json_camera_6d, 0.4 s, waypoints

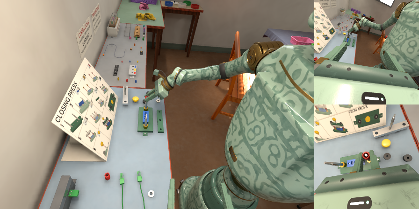R -53 -36 932, -77 48 41, -5 -69 72, 19. L 97 200 419, 9 -55 83, 100 6 -6, 110. Base. Camera 738, 10 -71 -70
{"right": {"position": [-0.053, -0.036, 0.932], "rotation": [-0.635, -0.535, -0.558, -0.049, -0.693, 0.719], "gripper": 0.019}, "left": {"position": [0.097, 0.200, 0.419], "rotation": [0.017, -0.834, -0.552, 0.996, 0.062, -0.062], "gripper": 0.110}, "base": [0.000, 0.000, 0.000]}

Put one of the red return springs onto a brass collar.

{"right": {"position": [-0.057, -0.010, 0.958], "rotation": [-0.636, -0.533, -0.558, -0.048, -0.694, 0.718], "gripper": 0.013}, "left": {"position": [0.097, 0.199, 0.418], "rotation": [0.017, -0.832, -0.554, 0.996, 0.062, -0.062], "gripper": 0.110}, "base": [0.000, 0.000, 0.000]}
